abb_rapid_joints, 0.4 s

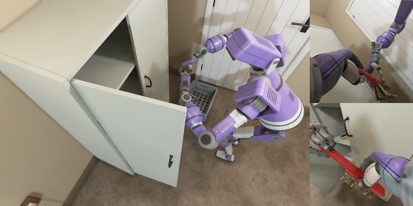R joints 90 53 -76 101 -95 33 -147, 534 -77 830, -20 59 -78, 95 31 -1, 30, tips 15 23 124, 21 68 125, 5 68 125, -12 67 122. L joints 67 49 -52 110 -47 22 101, 503 10 920, 32 -72 -62, -18 59 -78, 22, tips 13 -28 124, 19 -64 125, 3 -65 125, -12 -59 122. Torso joints 362. Camera 255 871 1992, 28 -46 -84, -90 -43 -7
T_ROB_R: MoveAbsJ [90.2,52.7,-75.8,100.7,-94.6,33.5,-146.7], vmax, fine, tool0;
T_ROB_R: g_MoveTo 29.7;
T_ROB_R: Set_thumb [15.5,23.2,124.2];
T_ROB_R: Set_index [21.5,68.0,124.9];
T_ROB_R: Set_middle [4.7,67.9,125.4];
T_ROB_R: Set_ring [-12.4,67.1,122.0];
T_ROB_L: MoveAbsJ [67.3,49.1,-51.6,109.6,-46.5,21.7,101.2], vmax, fine, tool0;
T_ROB_L: g_MoveTo 21.7;
T_ROB_L: Set_thumb [12.7,-27.9,123.8];
T_ROB_L: Set_index [18.5,-64.2,125.2];
T_ROB_L: Set_middle [3.4,-65.1,125.1];
T_ROB_L: Set_ring [-12.2,-58.9,121.7];
Set_torso [361.6];

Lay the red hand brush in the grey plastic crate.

T_ROB_R: MoveAbsJ [90.3,52.7,-75.8,100.8,-94.8,33.6,-146.5], vmax, fine, tool0;
T_ROB_R: g_MoveTo 14.9;
T_ROB_R: Set_thumb [19.1,63.6,107.0];
T_ROB_R: Set_index [20.1,47.6,118.5];
T_ROB_R: Set_middle [5.0,54.5,120.3];
T_ROB_R: Set_ring [-12.4,60.4,120.0];
T_ROB_L: MoveAbsJ [67.2,50.2,-51.0,110.4,-45.9,21.9,101.4], vmax, fine, tool0;
T_ROB_L: g_MoveTo 50.0;
T_ROB_L: Set_thumb [14.7,-14.5,123.9];
T_ROB_L: Set_index [19.7,-78.6,125.3];
T_ROB_L: Set_middle [3.3,-79.0,125.2];
T_ROB_L: Set_ring [-12.2,-78.5,121.7];
